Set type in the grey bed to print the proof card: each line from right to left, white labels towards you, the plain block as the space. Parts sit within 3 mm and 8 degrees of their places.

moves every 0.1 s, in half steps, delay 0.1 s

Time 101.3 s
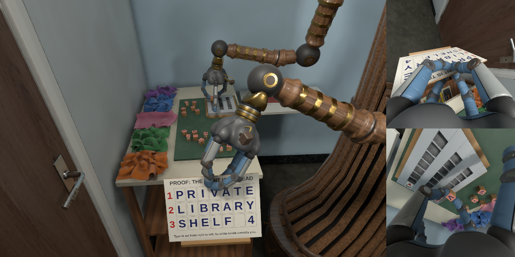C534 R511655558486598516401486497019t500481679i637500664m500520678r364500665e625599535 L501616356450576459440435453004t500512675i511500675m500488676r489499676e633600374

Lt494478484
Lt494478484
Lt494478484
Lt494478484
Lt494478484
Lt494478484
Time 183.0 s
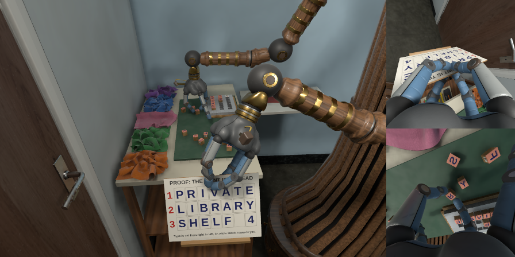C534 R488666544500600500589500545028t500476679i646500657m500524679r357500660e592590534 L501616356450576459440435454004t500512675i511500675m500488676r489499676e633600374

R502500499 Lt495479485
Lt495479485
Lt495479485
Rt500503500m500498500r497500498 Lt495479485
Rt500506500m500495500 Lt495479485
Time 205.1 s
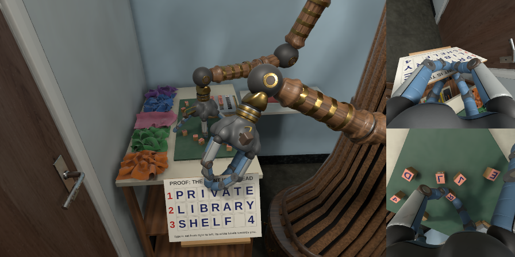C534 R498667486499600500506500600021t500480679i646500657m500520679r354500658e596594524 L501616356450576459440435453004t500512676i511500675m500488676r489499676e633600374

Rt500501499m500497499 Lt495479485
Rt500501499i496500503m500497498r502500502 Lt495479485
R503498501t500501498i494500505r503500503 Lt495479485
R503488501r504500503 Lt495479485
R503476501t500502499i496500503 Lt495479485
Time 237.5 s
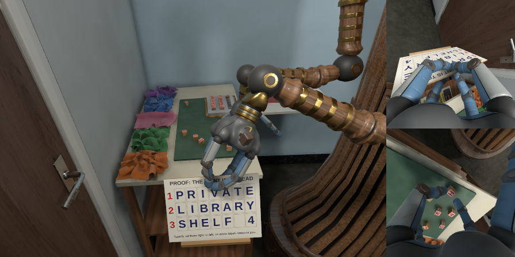C534 R543663471501600500472500404028t500476679i646500658m500523679r354500658e645598486 L501616356450576459440435453004t500512675i511500675m500488676r489499676e633600375

R503518501 Lt495479485
R501514502 Lt495479485
R501506502 Lt495479485
Lt495479485
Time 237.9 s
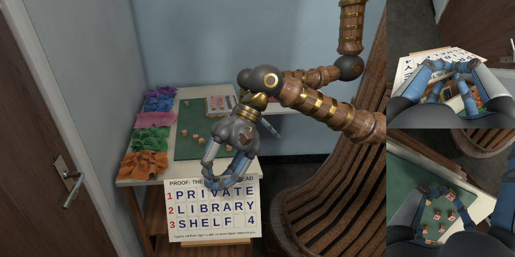C534 R543667471500600499472500404028t500476679i646500658m500523679r354500658e646598486 L501616356450576459440435453004t500512675i511500675m500488676r489499676e633600375

Lt495479485
Lt495479485
Rt500501500m500498500 Lt495479485
Rt500505500m500495500 Lt495479485
Rm500494500 Lt495479485
Rt500505500m500494500 Lt495479485
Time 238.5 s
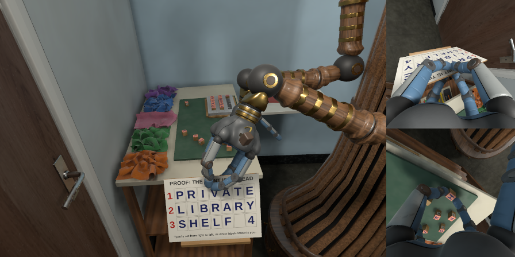C534 R543667471500600499472500404022t500479679i646500658m500521679r354500658e646598486 L501616356450576459440435453004t500512675i511500675m500488676r489499676e633600375

Rm500497500 Lt495479485
Rt500502498i498500502m500496497r502500502 Lt495479485
Rt500502498i495500504r505500504 Lt495479485
R503492501r506500505 Lt495479485
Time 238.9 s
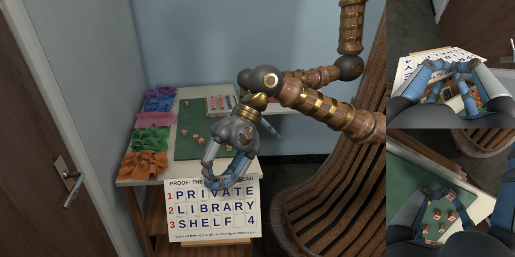C534 R543667471500600499472500404019t500480679i645500658m500519679r355500658e646598486 L501616356450576459440435453004t500512675i511500675m500488676r489499676e633600375

R503482501m500497499r506500505 Lt495479485
R503470501i496500503 Lt495479485
R502458504e495500498 Lt495479485
R499458518503506501500e496498495 Lt495479485
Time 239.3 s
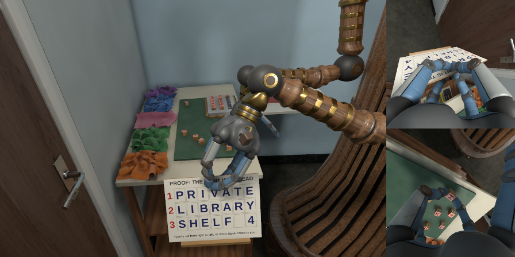C534 R543662471500600500472500404019t500480679i639500663m500519679r362500664e646598486 L501616356450576459440435453004t500512675i511500675m500488676r489499676e633600375

R498464538503514501500i498500502m500497498r502500501 Lt495479485
R496468570502524504500 Lt495479485
R495468601504536505500 Lt495479485
R495476614504542505500e494498492 Lt495479485
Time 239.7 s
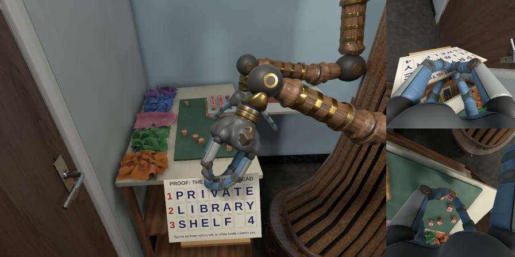C534 R542654482498600501459500409019t500480679i637500665m500519679r364500665e646598484 L501616356450576459440435453004t500512675i511500675m500488676r489499676e633600375

R494490617504544505500e490500492 Lt495479485
R492498618505544506500e486502498 Lt495479485
R492498618505542506500e483504506 Lt495479485
R494498617504542509500e478504510 Lt495479485
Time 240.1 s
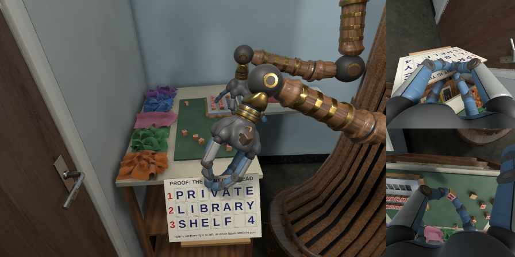C534 R540652508495600505431500428019t500480679i637500665m500519679r364500665e644597483 L501616356450576459440435453004t500512675i511500675m500488676r489499676e633600375

R494498617504544509500e477506517 Lt495479485
R494498617502544510500e473506523 Lt495479485
R495500619502542510500e470508531 Lt495479485
R494500617502542510500e471508537 Lt495479485
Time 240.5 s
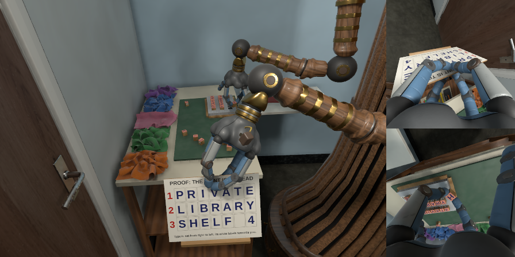C534 R538652534491599509411496454019t500480679i637500665m500519679r364500665e639599486 L501616356450576459440435453004t500512675i511500675m500488676r489499676e633600375

R494500617502542510500e470508544 Lt495479485
R495504614502540510500e473508547 Lt495479485
R495512610500540511500e477506550 Lt495479485
R495514586500532509500 Lt495479485
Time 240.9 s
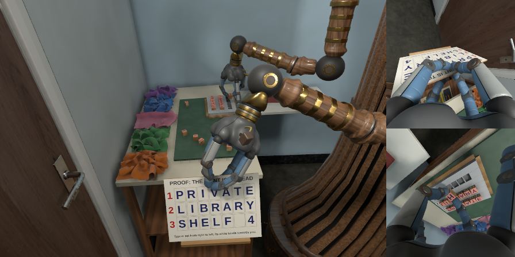C534 R536653559488598513402490484019t500480679i637500665m500519679r364500665e633600495 L501616356450576459440435453004t500512675i511500675m500488676r489499676e633600375

R498512554501518506500 Lt495479485
R500508524502508504500 Lt495479485
R501502508 Lt495479485
R501498502 Lt495479485
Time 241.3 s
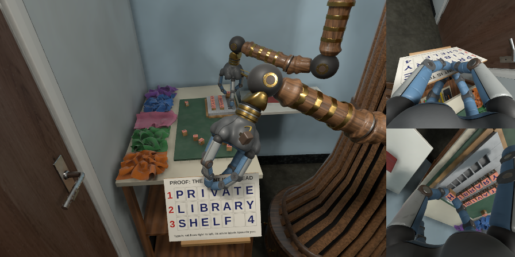C534 R535656570486598515401486498019t500480679i637500665m500519679r364500665e631601502 L501616356450576459440435454004t500512675i511500675m500488676r489499676e633600374

Lt495479485
R503500501 Lt495479485
Lt495479485
Lt495479485
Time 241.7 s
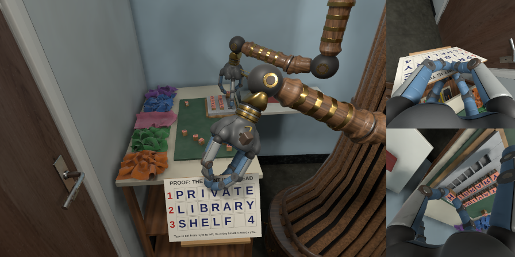C534 R535656570486598515401486497019t500480679i637500665m500519679r364500665e631601502 L501616356450576459440435453004t500512675i511500675m500488676r489499676e633600374

R502498499500502500500 Lt495479485
Lt495479485
Lt495479485
Lt495479485
Lt495479485
Lt495479485
R502498499 Lt495479485
Lt495479485
Lt495479485
R502500499 Lt495479485
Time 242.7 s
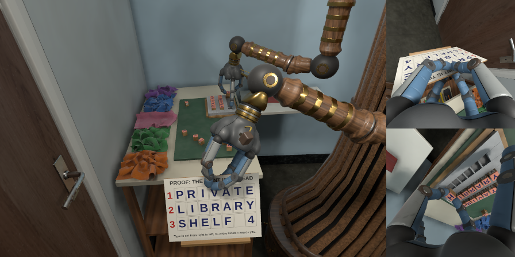C534 R535656570486598515401486498019t500480679i637500665m500519679r364500665e631601502 L501616356450576459440435453004t500512675i511500675m500488676r489499676e633600374

Lt495479485
R500502500 Lt495479485
R500508500 Lt495479485
R500516500 Lt495479485
R500518500 Lt495479485
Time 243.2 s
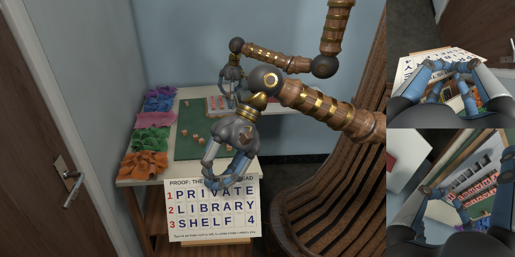C534 R535657570486598515401486498019t500480679i637500665m500519679r364500665e631601502 L501616356450576459440435453004t500512675i511500675m500488676r489499676e633600374

R503516501 Lt495479485
R503512501 Lt495479485
R502510499 Lt495479485
Lt495479485
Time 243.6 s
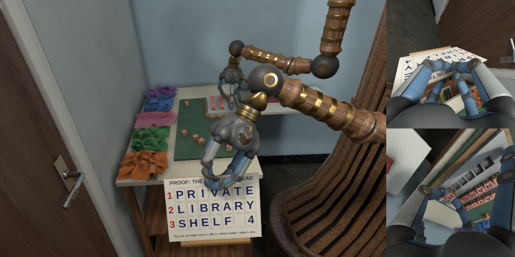C534 R535661570486598515401486498019t500480679i637500665m500519679r364500665e631601502 L501616356450576459440435453004t500512675i511500675m500488676r489499676e633600374

R505500498 Lt495479485
R507500497 Lt495479485
R506500495497500497500 Lt495479485
R502500499492500493500 Lt495479485
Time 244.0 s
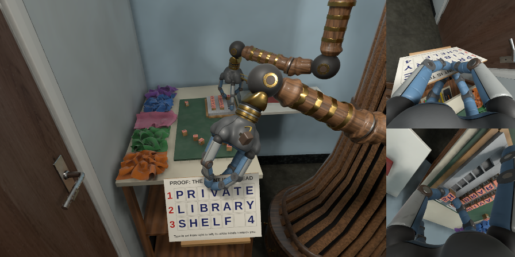C534 R535661569487598515401487498019t500480679i637500665m500519679r364500665e631601501 L501616356450576459440435453004t500512675i511500675m500488676r489499676e633600374

R498504505486500489500 Lt495479485
R493506510480500485500 Lt495479485
R494506511481500482500 Lt495479485
R496506511486500489500 Lt495479485
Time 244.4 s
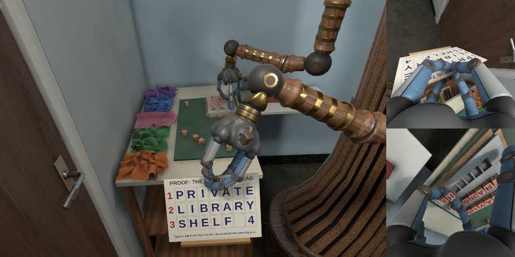C534 R535662570496600504400496499019t500480679i637500665m500519679r364500665e628601512 L501616356450576459440435453004t500512675i511500675m500488676r489499676e633600374

R500504504491500495500 Lt495479485
R502500499 Lt495479485
Lt495479485
Lt495479485
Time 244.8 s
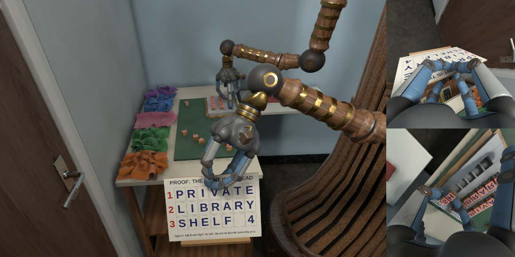C534 R534663570500600499400500500019t500480679i637500665m500519679r364500665e625601521 L502616356450576459440435454004t500512675i511500675m500488676r489499676e633600374

Lt495479485
Rt500502499m500498499 Lt495479485
Rt500501500m500499500 Lt495479485
Rt500499500m500501500 Lt495479485
Rt500498500m500502500 Lt495479485
Rt500497500m500503500 Lt495479485
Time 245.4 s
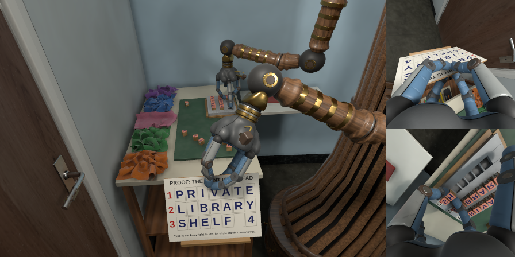C534 R534663570500600499400500500021t500479679i637500665m500520679r364500665e625601521 L501616356450576459440435454004t500512675i511500675m500488676r489499676e633600374

Rt500497500m500503500 Lt495479485
Rt500498500m500504500 Lt495479485
Lt495479485
R502496499m500504501 Lt495479485
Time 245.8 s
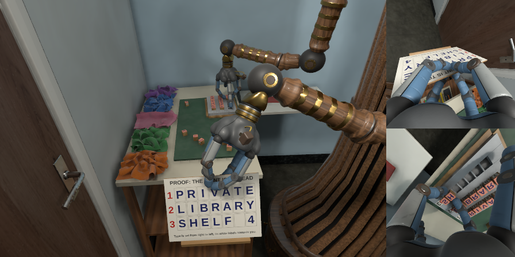C534 R534663570500600499400500500025t500476679i637500665m500521678r364500665e625601521 L502616356450576459440435454004t500512675i511500675m500488676r489499676e633600374

R502490499 Lt495479485
R500480500m500504502 Lt495479485
R500468500i503500498m500501501r497500498 Lt495479485
R498464495500498500500i506500495r494500496 Lt495479485
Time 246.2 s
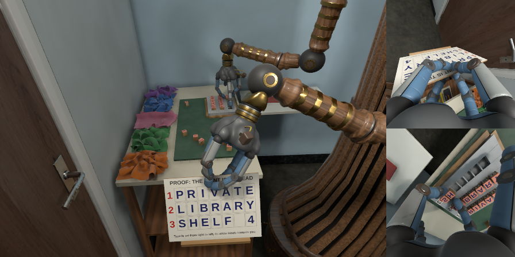C534 R534660570500600499400500500029t500476679i637500665m500525679r364500665e625601521 L501616356450576459440435454004t500512675i511500675m500488676r489499676e633600374

R486470480499496498500i507500494m500499499r493500494 Lt495479485
R469478461500494500500r494500495 Lt495479485
R449488435500490500500i504500496 Lt495479485
R434496418500488500500r497500498 Lt495479485
